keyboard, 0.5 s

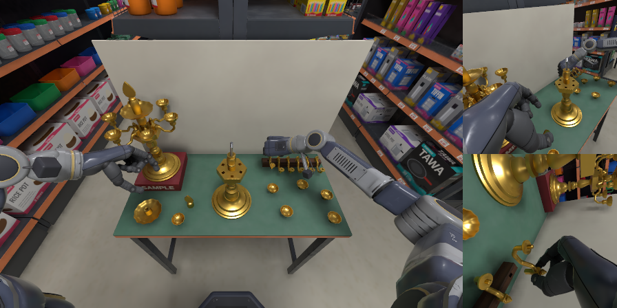R 162 566 534, 0 79 62, -100 0 -1, 0, tips 15 37 124, 17 58 126, 6 44 65, -10 41 58, -21 41 52. L -212 381 273, 52 85 -6, -40 18 -90, 32, tips 15 -14 124, 15 -79 125, 6 -43 74, -10 -40 66, -21 -39 59. Base. Head 0 47. Camera 673, 0 73 68, 100 0 0

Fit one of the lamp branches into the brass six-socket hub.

R> a44 r75 s95 k2 q4 middle 0 1 -2 ring -1 1 -1 little 0 1 -1
